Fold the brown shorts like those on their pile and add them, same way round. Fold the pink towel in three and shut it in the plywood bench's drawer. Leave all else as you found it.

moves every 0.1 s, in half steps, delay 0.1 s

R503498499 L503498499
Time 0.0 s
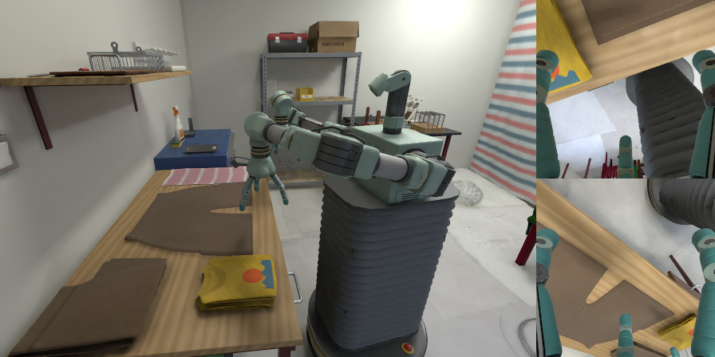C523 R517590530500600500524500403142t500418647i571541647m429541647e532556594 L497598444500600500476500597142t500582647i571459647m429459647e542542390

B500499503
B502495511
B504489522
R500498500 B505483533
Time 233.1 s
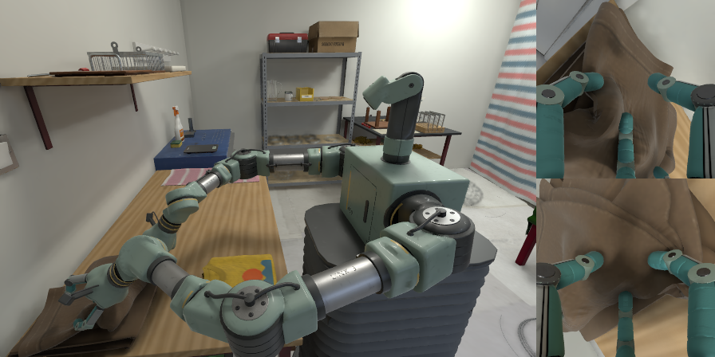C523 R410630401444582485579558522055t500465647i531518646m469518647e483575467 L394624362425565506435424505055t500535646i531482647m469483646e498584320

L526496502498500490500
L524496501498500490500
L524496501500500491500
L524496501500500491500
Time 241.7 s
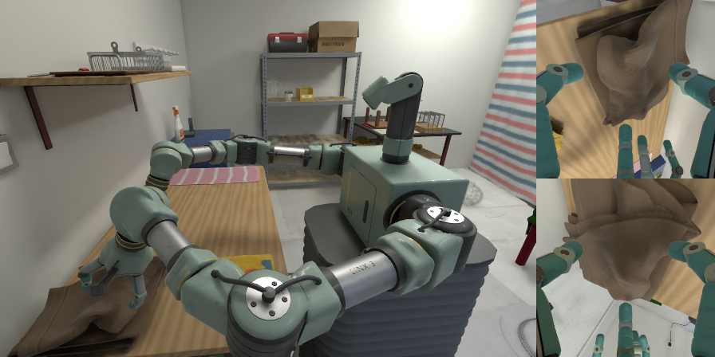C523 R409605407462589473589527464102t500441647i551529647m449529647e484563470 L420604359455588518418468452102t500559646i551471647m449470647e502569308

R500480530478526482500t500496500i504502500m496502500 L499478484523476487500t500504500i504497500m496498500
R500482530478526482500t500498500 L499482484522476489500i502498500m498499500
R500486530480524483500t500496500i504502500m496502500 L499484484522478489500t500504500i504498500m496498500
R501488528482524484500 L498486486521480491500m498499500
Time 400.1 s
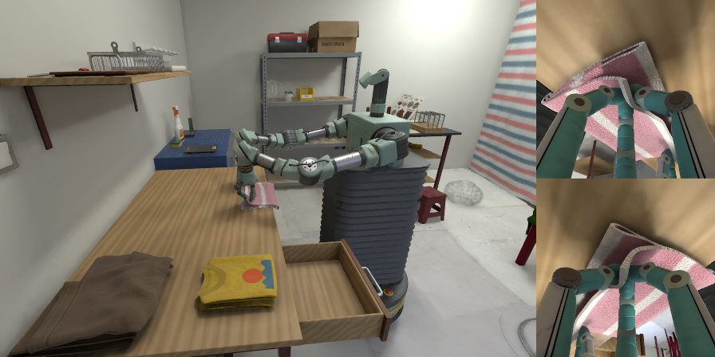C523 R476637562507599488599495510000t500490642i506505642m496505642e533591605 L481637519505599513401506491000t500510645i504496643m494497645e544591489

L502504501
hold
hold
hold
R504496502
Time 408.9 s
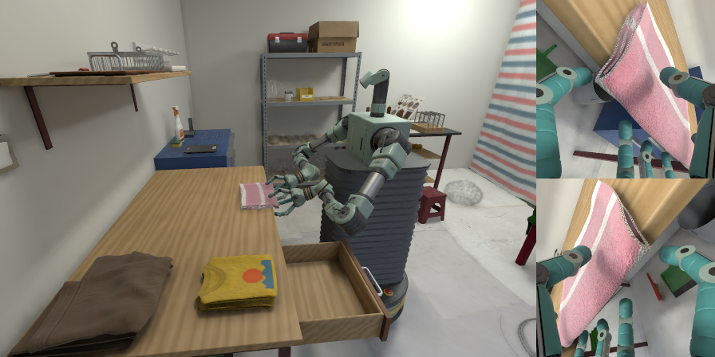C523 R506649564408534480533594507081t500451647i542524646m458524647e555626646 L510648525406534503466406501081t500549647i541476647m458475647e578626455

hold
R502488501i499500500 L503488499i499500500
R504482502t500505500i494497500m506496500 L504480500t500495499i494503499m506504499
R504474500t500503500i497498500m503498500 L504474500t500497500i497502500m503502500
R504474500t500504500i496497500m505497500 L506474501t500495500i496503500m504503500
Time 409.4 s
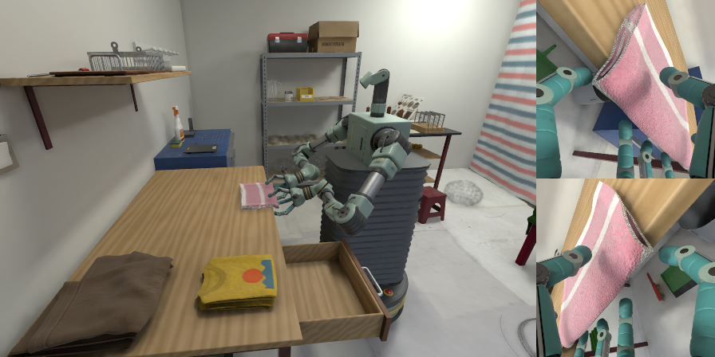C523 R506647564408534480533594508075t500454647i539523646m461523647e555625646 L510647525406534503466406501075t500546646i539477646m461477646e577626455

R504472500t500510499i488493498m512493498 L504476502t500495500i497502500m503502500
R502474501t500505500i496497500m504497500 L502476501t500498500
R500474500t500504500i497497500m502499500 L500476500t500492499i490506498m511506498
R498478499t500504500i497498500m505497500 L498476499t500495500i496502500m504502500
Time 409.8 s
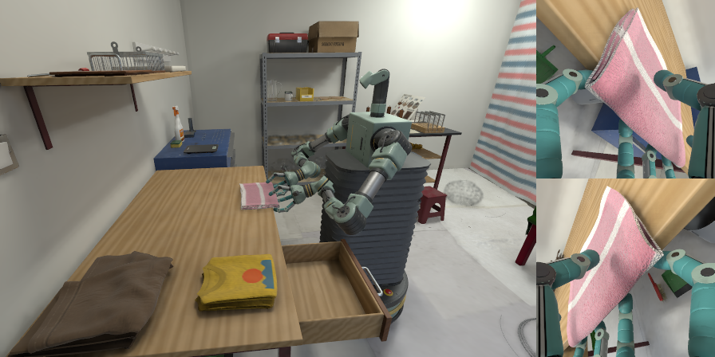C523 R506644564408534480533594507060t500461646i532519646m468518646e555624646 L510643525406534503466406501067t500542646i535480646m464479646e577625455

R496480500t500510498i489493497m513493497 L497478501i497502501m503502501
R494480499t500511498i487491497m514492496 L496480500t500498500i498501500m502501500
R491482500t500515496i482488494m518490493 L494482499t500492498i490507497m510506497
R491486500t500512497m513493495 L491484500t500489498i486509496m514508496
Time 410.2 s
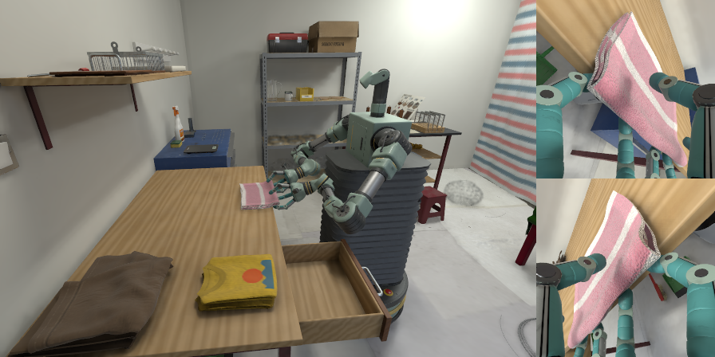C523 R505641564408534480533594507035t500472645i522513644m480512643e554623645 L509641525406534503466406501054t500536646i530482646m470483646e576624455

R491488500t500509498i491494497m509495497 L491488500t500485496i482510494m518510494
R491492500t500494504i510505506m489506506 L491492500t500502502i503498503m497498503
R491494500t500495503i506503505m494503505 L491496500t500505503i506496504m494496504
R491498500t500500501i499500501m501499501 L491498500t500500501i500500501m500500501
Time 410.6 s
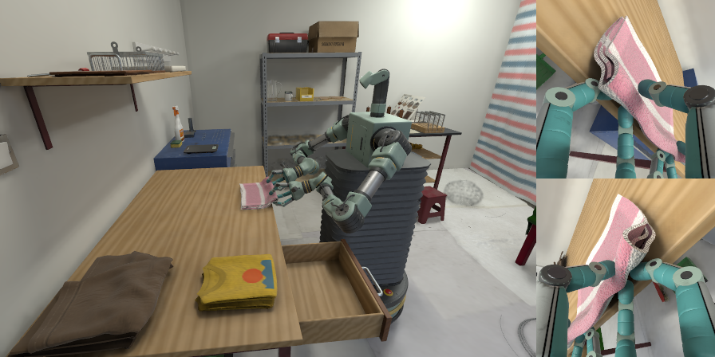C523 R504640564408534480533594507025t500477645i517510644m484510643e553622646 L508639525406534503466406501032t500527645i519489644m480488644e575623455

Rt500503499i496498499m504498499 L494498499t500498500i502499501m498499501
Rt500501500i498499500m502499500 Lt500496499i495503499m504503499
Ri501500501m499501501 Lt500500501i504498502m497499502
Rt500499501i502501501m498501501 Lt500498501i501500501m500500501
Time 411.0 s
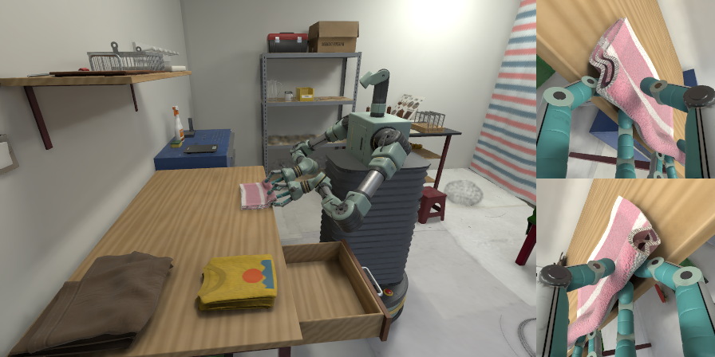C523 R503640564408534480533594507022t500478645i515509644m486509644e552622646 L506639525406534503466406501032t500526646i519488645m480488645e575623455

Rt500499501i502501501m497501501 Lt500498500i497502499m503502499
Rt500501501i503502502m496502502 L500498500t500498500i498502500m502501500
Rt500503499i495497499m504497499 Lt500498499i497502499m503501499
Rt500510496i486492494m513492494 Lt500492497i491505496m509505496
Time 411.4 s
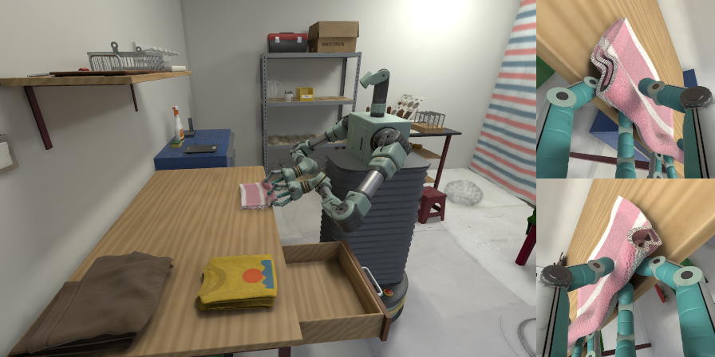C523 R503640564408534480533594507024t500478646i517510646m483510645e552622646 L506639525406534503466406501029t500524646i519489646m481489646e575622455

Rt500513494i483490490m517490491 Lt500499500i499500500m501501500
Rt500508497i490494495m510494495 Lt500495498i493504497m507504497
Rt500503500i497498499m504498499 Lt500490496i487508494m513507494
Rm505498499 Lt500487494i484510491m516509491
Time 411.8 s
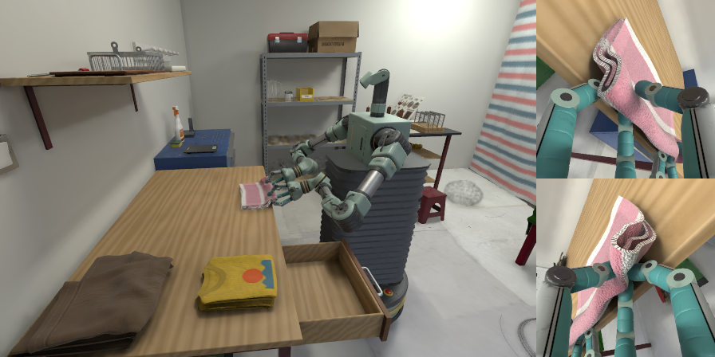C523 R503640564408534480533594507010t500484644i509505643m490506643e552622646 L506639525406534503466406501012t500517643i511494643m489493642e575622455

R502498501t500507497i492495495m510495495 L502498501t500489495i487508492m513508492
Rt500510496i489493494m512493493 Lt500489496i488507493m511508493
R502500501t500512494i486492491m515491490
Rt500512494i486491491m516491490 L504500500
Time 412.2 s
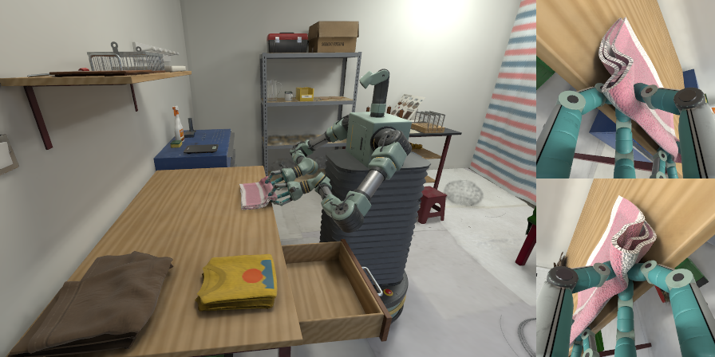C523 R503640564408534480533594507008t500485644i508505643m490505644e553622646 L506639525406534503466406501005t500515644i507495642m495494640e575622455

Rt500512494i486491491 Lt500488495i489508493m508508495
hold
R504500500 Li488508492m509508494
Rt500513494m516491490 L504500500t500487494i488509492m509509493
R506500501 Lm510509493
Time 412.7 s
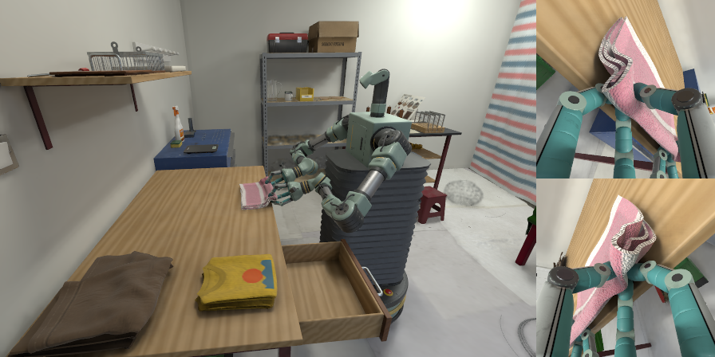C523 R503640564408534480533594507008t500485644i508505643m490505644e553622646 L506640525406534503466406501004t500515644i507495642m495494641e575623455

L506500501i487509492
Ri485491491
Ri485491490m517491489 Lt500486493i487509491
hold
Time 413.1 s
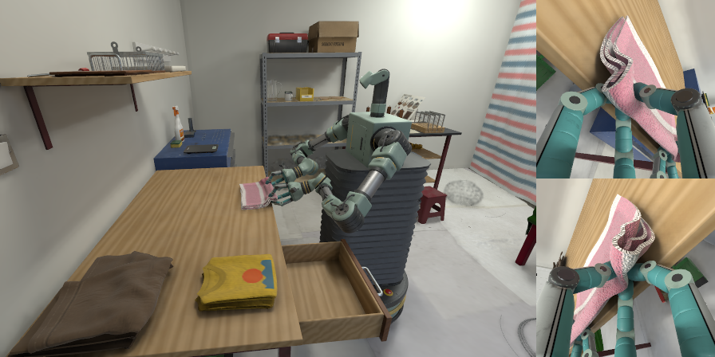C523 R503640564408534480533594507008t500485645i508505643m490505644e553622646 L507640525406534503466406501004t500515645i506495643m496494642e575623455

hold
R496486500498504495500 L496486500503496495500
R491474500497506489500e485486490 L489474499506494489500
R486460497494508486500 L485460499507492486500
R483454498493508483500 L482454500508492484500e468476513
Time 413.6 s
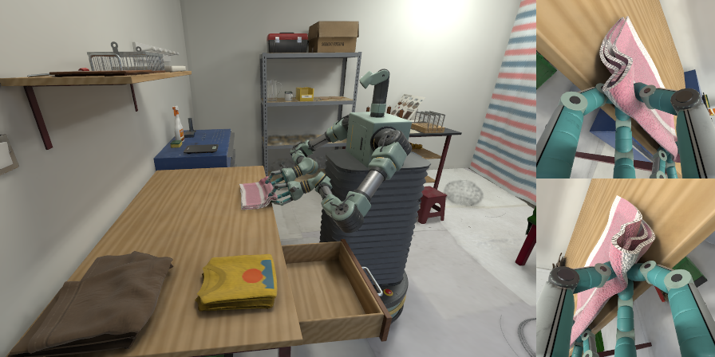C523 R502639564409537481536593506008t500485645i508505643m491505644e552621644 L506638525407537502463407499004t500514645i506495643m496494642e573622456

R481450497492510480500 L482450500510490481500i486509491
R483446498493510478500 L482446500511488479500
R485440499494512477500 L485440499512488477500m511510492
R488436498493510474500 L487436500510490476500
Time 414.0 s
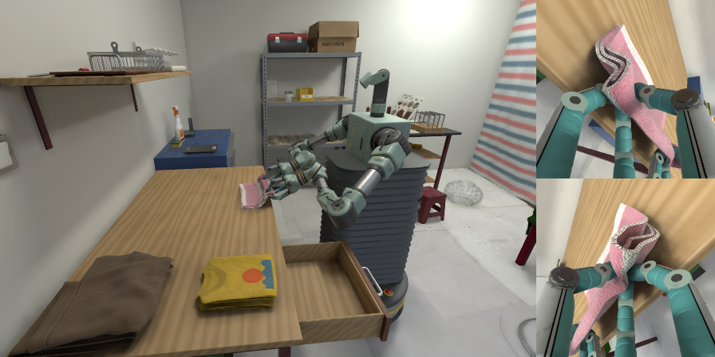C523 R499632564412546484546589500007t500485644i508505644m491506644e548618641 L503631525411546499454412492004t500514645i506495643m496494642e568619459

R489430499497508471500 L489430499509494473500
R491426500498502470500t500513494 L491426500509498471500i486510490
R493420501501498469500 L494422499508502468500t500485493
R496420500502496467500 L496418500506504467500
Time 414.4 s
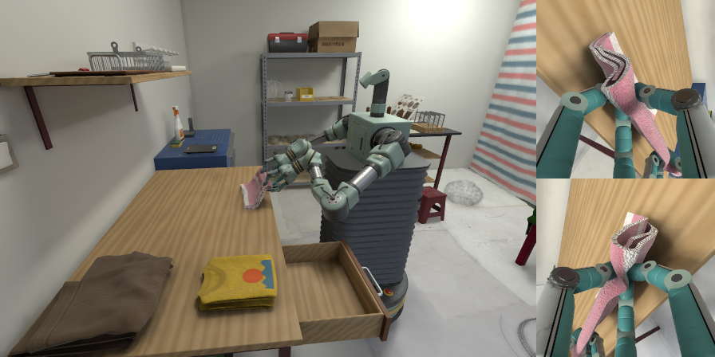C523 R497622563420558486559581497007t500486644i508505644m491506644e543611636 L501622525419558499442420485004t500514645i507495643m496494642e561611462

R498420499502496465500m517489489 L496418498504504466500
R500420500502496465500 L498420499504504466500i485510490
R504424500502496467500 L503424499505504469500
R508426502501496471500i484490489 L508426502504504471500m512511491
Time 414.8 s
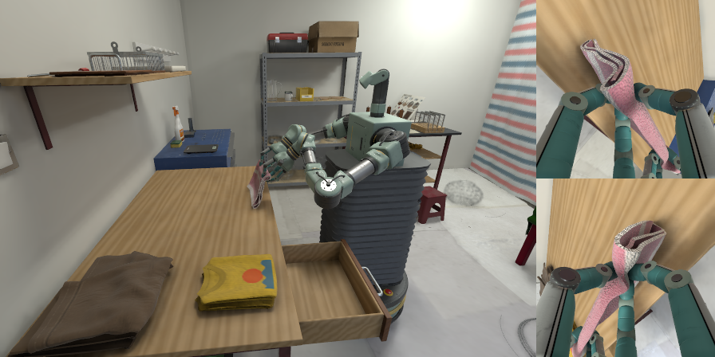C523 R497610563432572485572569499007t500486644i508506644m491506645e536596635 L500610524430572502429431485004t500514645i507494644m496493643e555595462

R512432502501498473500 L512432502503504472500i485511489
R516436504501498476500 L517436502502504474500
R519442503501498476500 L520442501503502477500
R520446501502496479500t500513494 L520446501502502479500
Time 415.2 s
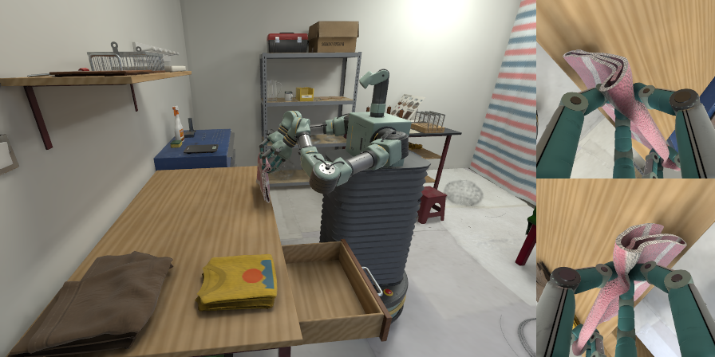C523 R498601563443581485581558500007t500486644i508506644m491506645e534582635 L502600525442581505419443485004t500514645i506494644m496493643e552581461

R520452501501496480500 L520450501503502481500e495448502
R520456501502498483500 L520456501502502483500
R515468501502498488500i484489489m518488488 L515468501502502488500
hold
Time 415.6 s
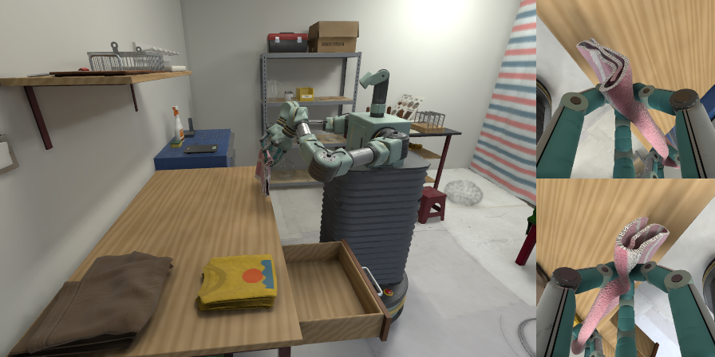C523 R501594564452586485587549502007t500487645i508506644m491507645e533572636 L505594525450587506414451485004t500514645i506494644m496493643e552572461

R506490501 L506490501
Rt500513493i483489488
hold
hold
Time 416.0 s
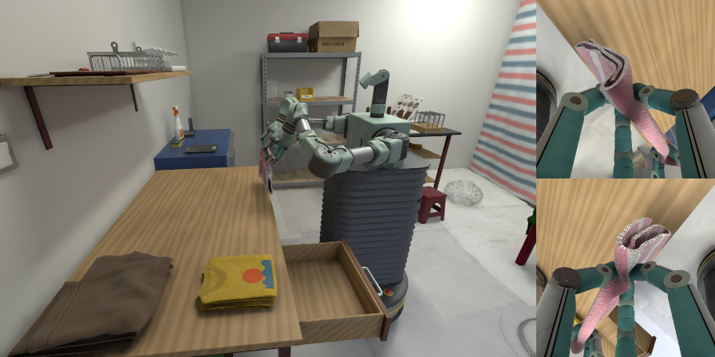C523 R502593564454587485588547503007t500487645i508506644m491506645e533571636 L505592525452588507413454486004t500514645i506494644m496493643e552571461

hold
hold
hold
hold
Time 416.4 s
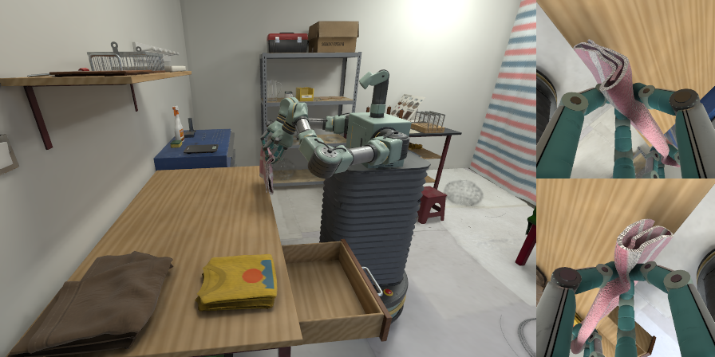C523 R502592564454587485588547503007t500487645i508506644m491507645e533571636 L506592525452588507413454486004t500514645i506494644m496493643e552571461

hold
hold
hold
hold
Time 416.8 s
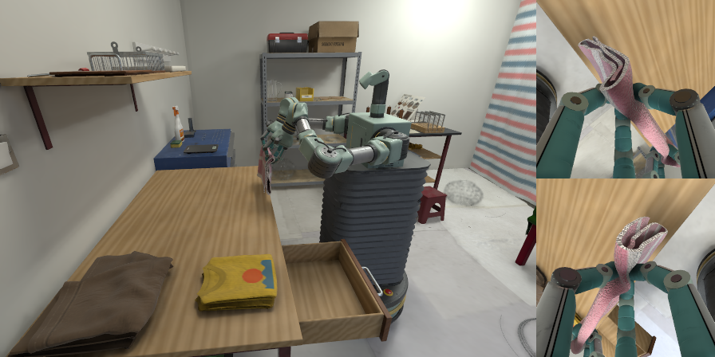C523 R502593564454587485588547503007t500487645i508506644m491507645e533571636 L506592525452588507413453486004t500514645i506494644m496493643e552571461

hold
hold
hold
hold
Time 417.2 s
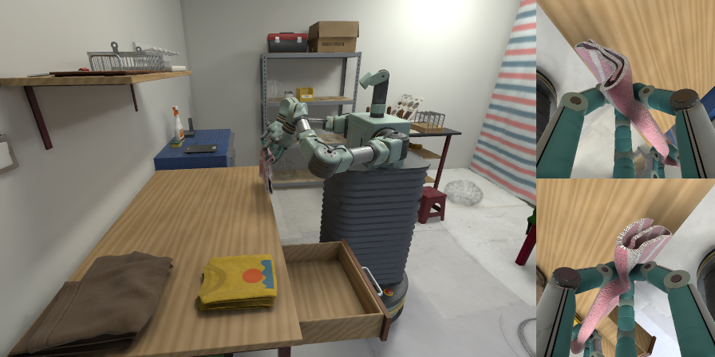C523 R502593564454587485588547503007t500487645i508506644m491507645e533571636 L506592525452588507413453486004t500514645i506494644m496493643e552571461

hold
hold
hold
hold
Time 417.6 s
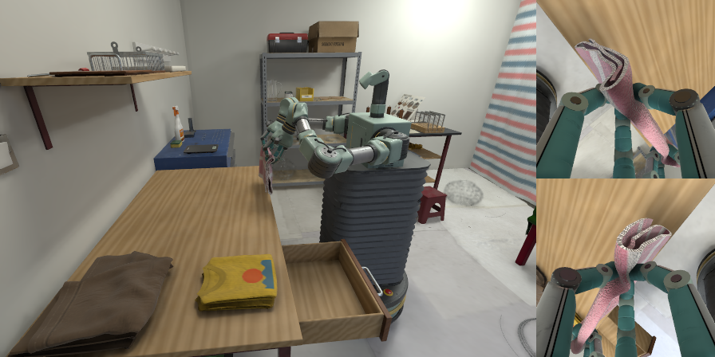C523 R502593564454587485588547503007t500487645i508506644m491507645e533571636 L506592525452588507413453486004t500514645i506494644m496493643e552571461

hold
hold
hold
hold
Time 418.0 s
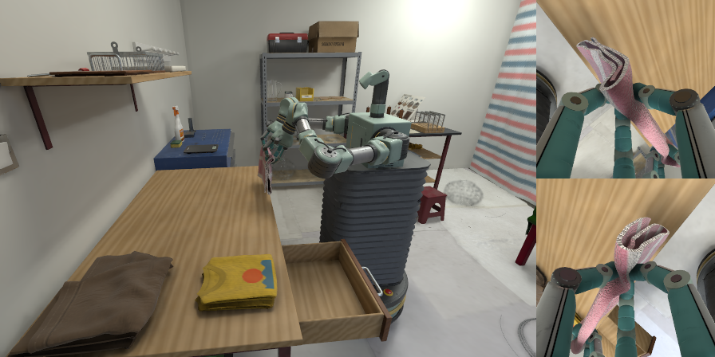C523 R502593564454587485588547503007t500487645i508506644m491507645e533571636 L506592525452588507413453486004t500514645i506494644m496493643e552571461

hold
hold
hold
hold
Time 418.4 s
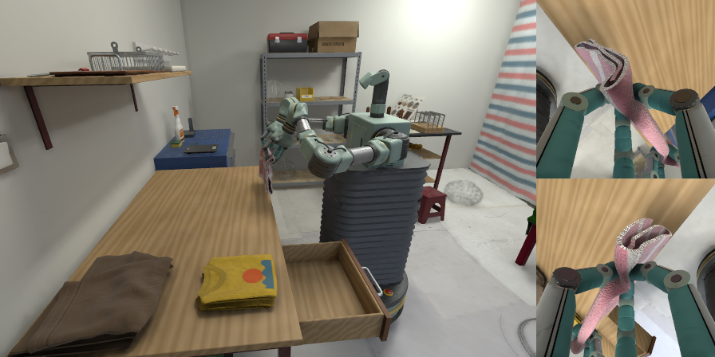C523 R502593564454587485588547503007t500487645i508506644m491507645e533571636 L506592525452588507413453486004t500514645i506494644m496493643e552571461

hold
hold
hold
hold
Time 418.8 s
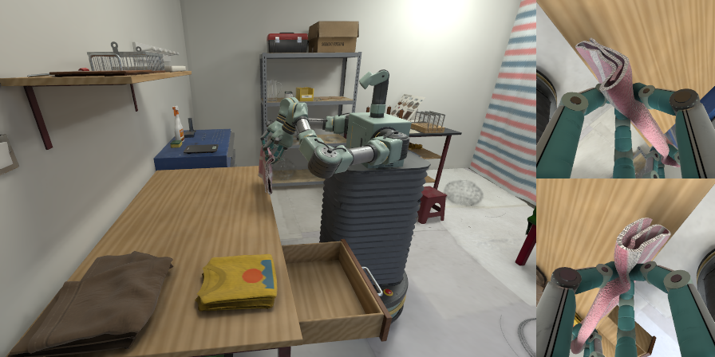C523 R502593564454587485588547503007t500487645i508506644m491507645e533571636 L506592525452588507413453486004t500514645i506494644m496493643e552571461

hold
hold
hold
hold
hold
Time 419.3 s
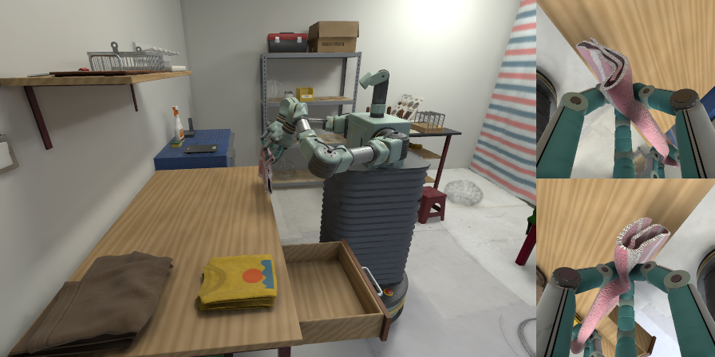C523 R502593564454587485588547503007t500487645i508506644m491507645e533571636 L506592525452588507413453486004t500514645i506494644m496493643e552571461

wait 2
B500504500
B499511500
B498520500
B496528500
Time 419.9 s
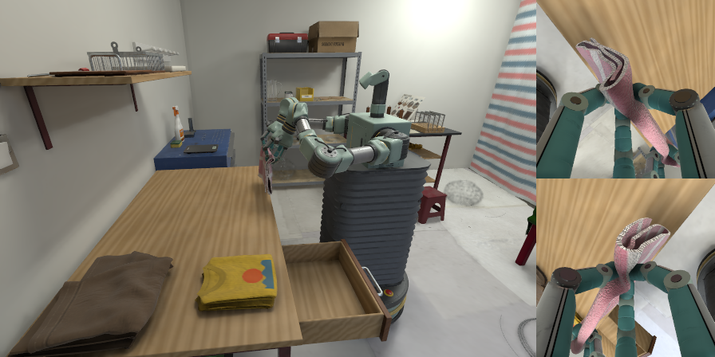C523 R502593562454587485588547503007t500487645i508506644m491507645e534571631 L506592523452588506413454486004t500514645i506494644m496493643e552571457

B495535500
B495542500
B495548500
B494554500
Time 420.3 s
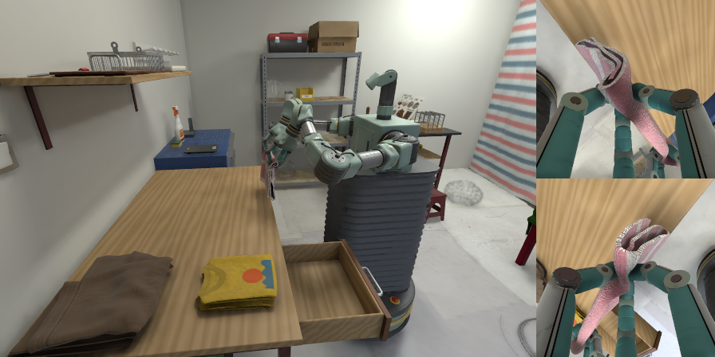C523 R506592546454587485588547503007t500487645i508506644m491507645e538571614 L510592507452588507413453486004t500514645i506494644m496493643e556571440

B493559500
B493564500
B492567500
B492570500
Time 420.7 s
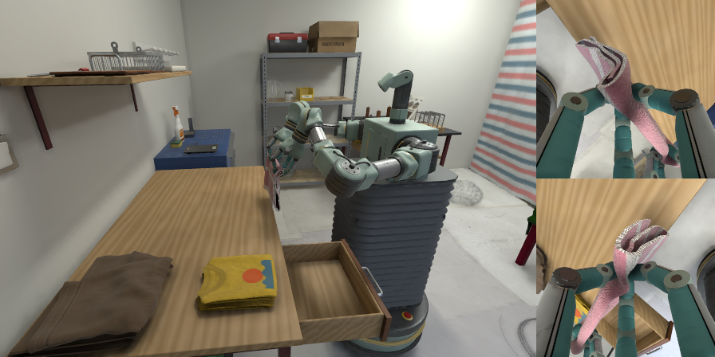C523 R511593520454587485588547503007t500487645i508506644m491507645e543571588 L514592481452588507413453486004t500514645i506494644m496493643e561571414

B491571500
B491572500
B492572500
B492571500
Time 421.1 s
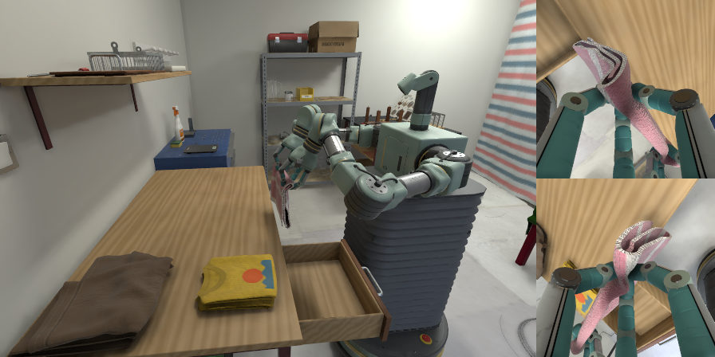C523 R517593490454587485588547503007t500487645i508506644m491507645e549571558 L521592451452588507413453486004t500514645i506494644m496493643e568571383

B492569500
B492567500
B493563499
B493558499
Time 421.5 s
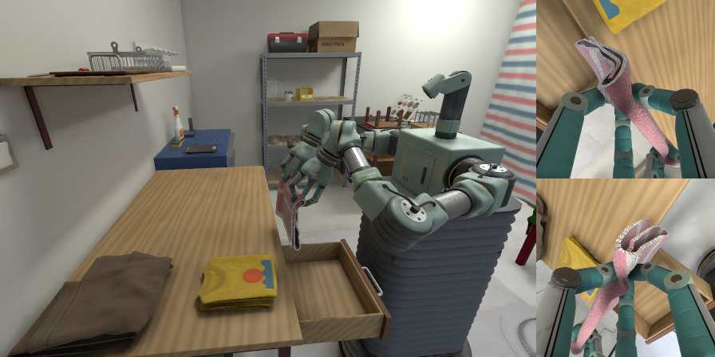C523 R523593461454587485588547503007t500487645i508506644m491507645e555571530 L527592422452588507413454486004t500514645i506494644m496493643e573571355

B494552500
B495546500
B496540500
B496533500
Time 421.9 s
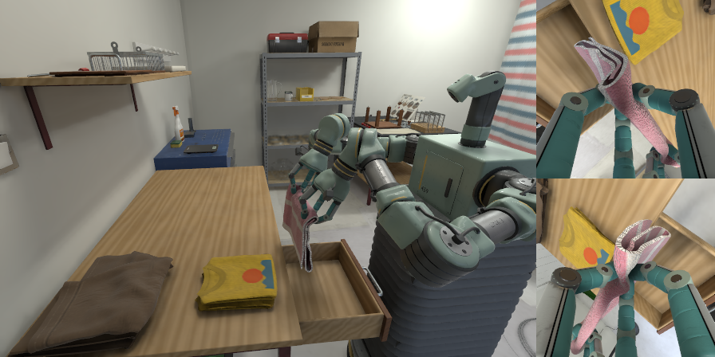C523 R528592440454587485588547503007t500487645i508506644m491507645e559571510 L531592401452588507413453486004t500514645i506494644m496493643e577571336

B497525500
B498517500
B499509500
R502498505498500499500
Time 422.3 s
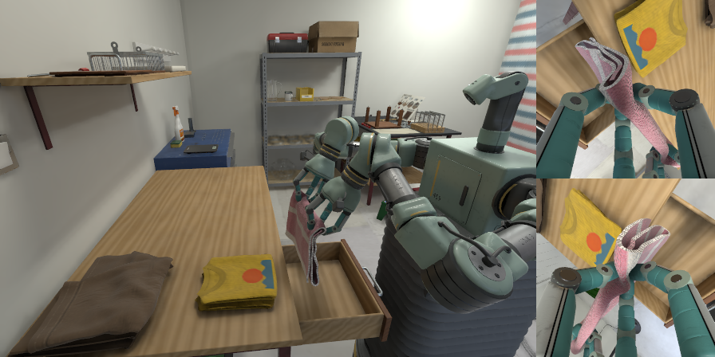C523 R530592430454587485588547503007t500487645i508506644m491507645e561571502 L533592391452588507413453486004t500514645i506494644m496493643e579571328

hold
hold
hold
hold
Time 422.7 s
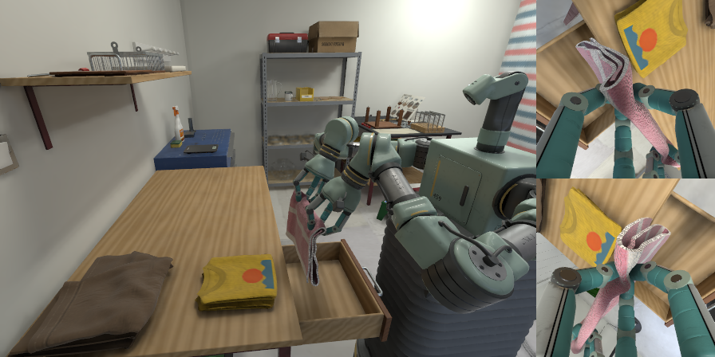C523 R529593431454587485588547502007t500487645i508506644m491507645e561571502 L533592392452588507413453486004t500514645i506494644m496493643e579571327

hold
hold
hold
hold
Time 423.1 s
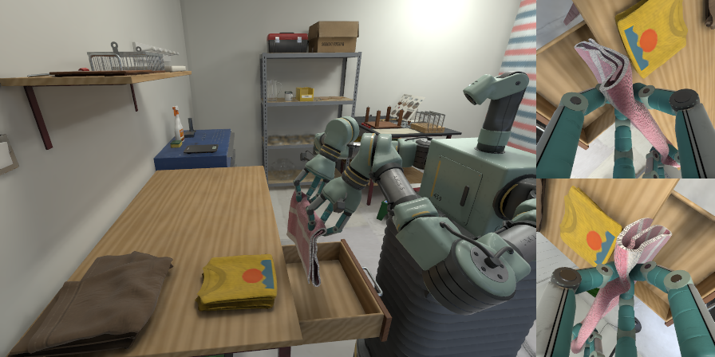C523 R530593430454587485588547503007t500487645i508506644m491507645e561571502 L533592391452588507413453486004t500514645i506494644m496493643e579571327

hold
hold
hold
hold
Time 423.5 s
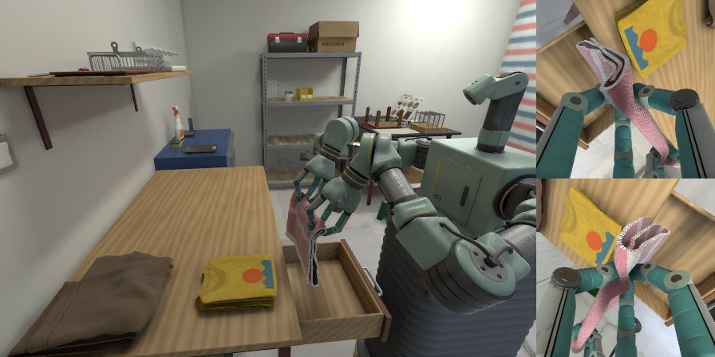C523 R530593430454587485588547503007t500487645i508506644m491507645e561571502 L533592391452588507413453486004t500514645i506494644m496493643e579571327

hold
R502498501 L504498502
R503506504 L504506505
R503516506 L505516507
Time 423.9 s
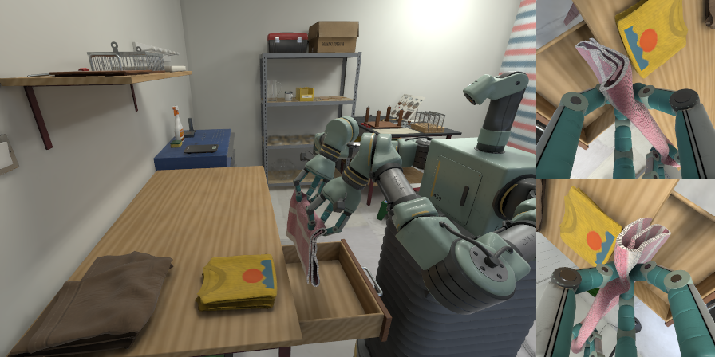C523 R530593430454587485588547503007t500487645i508506644m491506645e561571502 L533592392452588507413453486004t500514645i506494644m496493643e579571327

R504524509501500498500 L504524509499500497500
R503528511 L504530509
R503530511501500498500 L504532509
R503534511501500498500 L504536509499500497500
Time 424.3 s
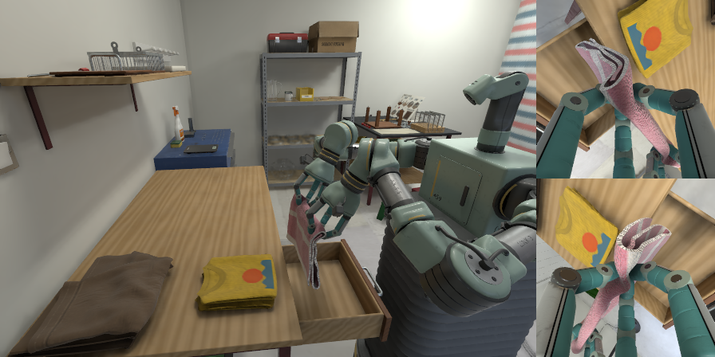C523 R530597432455588485589546503007t500487645i508506644m491507645e561575504 L533597393453588507412454486004t500514645i506494644m496493643e579574328

R503538511502500496500 L503538511
R502540510 L503542511
R502544510 L503546511499500497500
R501548507504500497500e506552501 L503548508497500496500e497550514
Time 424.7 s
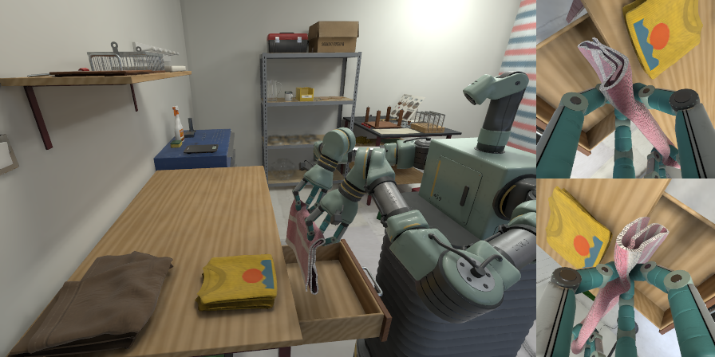C523 R530604433456589486589545503007t500487645i508506644m491507645e562580505 L534604394454589506412455486004t500514645i506494644m496493643e578579329

R502550505 L501550507e499552515
R500552504502498496500 L500552504
R498552504 L497554501499500497500
R496554503 L496554500
